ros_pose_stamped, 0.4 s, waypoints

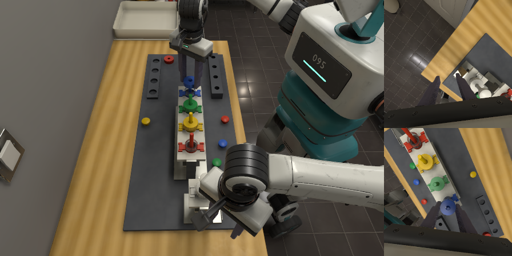R 452 -205 200, 0 0 -100, 56 -83 0, 46. L 548 268 195, 0 0 -100, 47 -88 0, 50. Base. Camera 691 401 777, -23 -57 -79, -93 36 2
right_pose: {position: {x: 0.4515, y: -0.2046, z: 0.2000}, orientation: {x: 0.956, y: 0.293, z: -0.003, w: 0.001}}
right_gripper: {position: 0.0465}
left_pose: {position: {x: 0.5479, y: 0.2680, z: 0.1951}, orientation: {x: 0.970, y: 0.242, z: -0.002, w: 0.000}}
left_gripper: {position: 0.0500}
base: {forward: 0.0000, left: 0.0000, turn_left: 0.000}

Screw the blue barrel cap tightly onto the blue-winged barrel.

right_pose: {position: {x: 0.4517, y: -0.2048, z: 0.1715}, orientation: {x: 0.956, y: 0.293, z: -0.002, w: 0.001}}
right_gripper: {position: 0.0406}
left_pose: {position: {x: 0.5479, y: 0.2678, z: 0.1953}, orientation: {x: 0.970, y: 0.242, z: -0.002, w: 0.000}}
